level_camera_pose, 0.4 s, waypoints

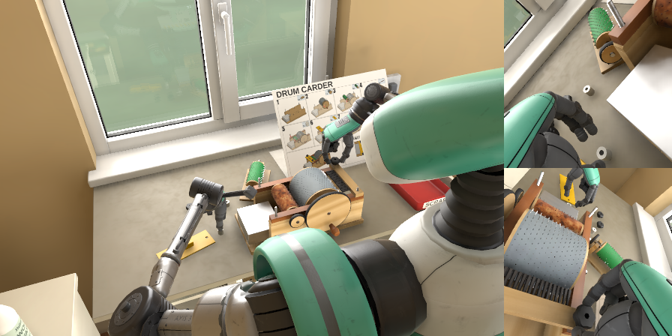R 211 669 933, 1 100 0, -100 1 -6, 14, tips 15 27 124, 16 67 125, 7 45 71, -10 41 64, -22 41 57. L -128 759 785, -2 100 -1, 5 -1 -100, 30, tips 15 -25 124, 23 -69 125, 6 -69 125, -10 -40 66, -21 -39 60. Base. Camera 1655, -3 59 80, 100 5 0
R553667483501600500400501494014t500500500i500500500m500500500r500500500l500500500 L468690446498600499505499400030t500500500i500500500m500500500r500500500l500500500 B500500500

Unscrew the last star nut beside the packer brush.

R553667483501600500400501494000t496511498i503489498m500500499r500500499
